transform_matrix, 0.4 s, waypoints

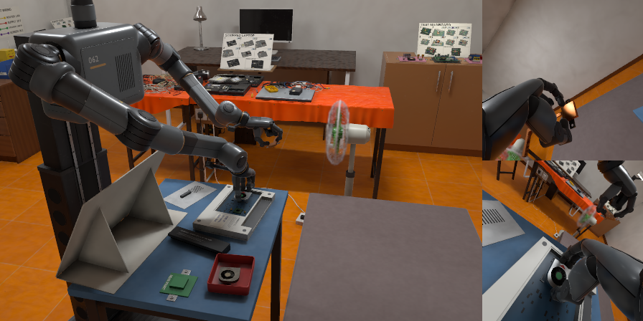R 408 260 810, 2 1 -100, -12 99 0, 50, tips 16 14 124, 27 80 125, 6 80 124, -14 43 56. L 423 503 921, 43 21 -88, -80 -37 -47, 14, tips 17 -25 108, 26 -67 110, 6 -45 63, -14 -43 57. Base. Camera 1025 -910 1558, -42 80 -42, 89 46 -2
right matrix: -0.992 -0.124 0.019 0.408 -0.124 0.992 0.007 0.260 -0.020 0.005 -1.000 0.810; gripper: 0.050; thumb: 0.016 0.014 0.124; index: 0.027 0.080 0.125; middle: 0.006 0.080 0.124; ring: -0.014 0.043 0.056
left matrix: 0.425 -0.799 0.425 0.423 -0.905 -0.371 0.206 0.503 -0.007 -0.472 -0.881 0.921; gripper: 0.014; thumb: 0.017 -0.025 0.108; index: 0.026 -0.067 0.110; middle: 0.006 -0.045 0.063; ring: -0.014 -0.043 0.057
base: 0.000 0.000 0.000

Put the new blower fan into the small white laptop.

right matrix: -0.992 -0.124 0.019 0.408 -0.124 0.992 0.005 0.260 -0.020 0.003 -1.000 0.810; gripper: 0.054; thumb: 0.016 0.011 0.124; index: 0.027 0.083 0.125; middle: 0.006 0.083 0.125; ring: -0.013 0.043 0.056
left matrix: 0.425 -0.799 0.425 0.423 -0.905 -0.371 0.207 0.503 -0.007 -0.473 -0.881 0.921; gripper: 0.000; thumb: 0.020 -0.047 0.098; index: 0.024 -0.045 0.096; ring: -0.013 -0.043 0.057
